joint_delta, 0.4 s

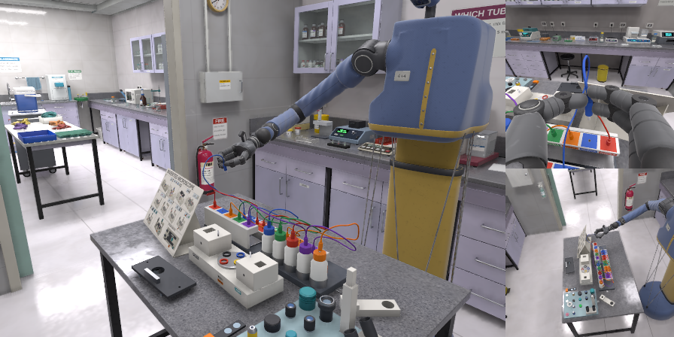R joints -25 56 6 120 0 -27 149, 717 -546 314, 95 0 -32, -2 -100 -5, 2, tips 0 -15 158, 15 5 160, -15 14 161. Torso joints 919. Base. Camera 1669 499 690, -71 -65 -27, -68 74 -1

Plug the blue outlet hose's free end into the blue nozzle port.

R545405351392763630343498t500506497i500494497m500492495
